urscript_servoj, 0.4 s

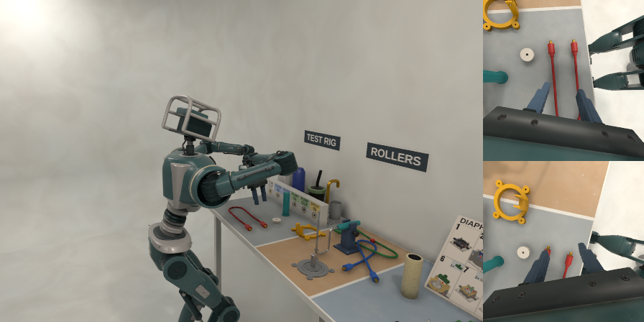R joints 113 28 -101 123 -78 94 -24, 347 -112 180, 10 -23 -97, -91 -42 1, 56. L joints 100 46 -93 110 -64 75 -48, 397 100 184, -14 -38 -92, -94 34 0, 51. Torso joints 348. Base. Camera -394 -1356 718, 44 87 -23, 89 -45 1
servoj([1.9680, 0.4972, -1.7575, 2.1420, -1.3663, 1.6343, -0.4165]) # right
rq_move(124) # right
servoj([1.7528, 0.8071, -1.6253, 1.9229, -1.1247, 1.3167, -0.8379]) # left
rq_move(137) # left
set_torso([0.348])
set_base([0.000, 0.000, 0.0000])

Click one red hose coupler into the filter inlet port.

servoj([1.9363, 0.1412, -1.7922, 2.0689, -1.2550, 1.5818, 0.1771]) # right
rq_move(148) # right
servoj([1.6483, 0.6380, -1.7057, 1.8952, -1.3230, 1.0515, -0.5211]) # left
rq_move(148) # left
